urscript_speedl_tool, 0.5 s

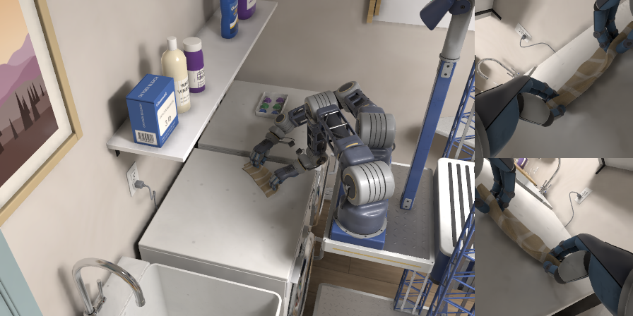R 76 1360 1588, -20 92 -33, -79 -35 -51, 4, tips 14 36 100, 17 50 103, 3 55 103, -11 55 102. L 141 1360 1465, -35 94 3, 87 31 37, 8, tips 14 -33 101, 17 -52 104, 3 -56 104, -11 -56 102. Camera 1377, -1 64 77, 100 1 0

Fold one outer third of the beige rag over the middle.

speedl(in_tool([0.000, 0.000, 0.000, 0.00, 0.00, 0.00]), a=5) # right
rq_move(220) # right
set_thumb([-0.001, -0.017, 0.006]) # right
set_index([0.000, 0.004, 0.001]) # right
set_middle([0.000, 0.000, 0.000]) # right
set_ring([0.000, -0.009, 0.000]) # right
speedl(in_tool([0.000, 0.000, 0.000, 0.00, 0.00, 0.00]), a=5) # left
rq_move(172) # left
set_thumb([-0.001, 0.004, -0.001]) # left
set_index([0.000, 0.000, 0.000]) # left
set_middle([0.000, 0.000, 0.000]) # left
set_ring([0.000, 0.000, 0.000]) # left
